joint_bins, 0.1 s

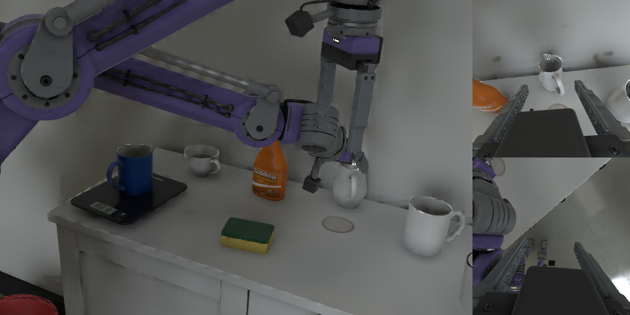R joints -3 35 55 0 81 3, 559 -151 318, 0 0 -100, 0 -100 0, 80. L joints -18 46 98 -57 62 81, 735 99 138, 60 55 -57, 68 -73 1, 80. Torso joints 269. Camera 185 -756 577, 32 86 -40, 94 -33 5

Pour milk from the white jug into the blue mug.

128 128 128 128 128 128 255 127 126 127 128 129 129 255 128
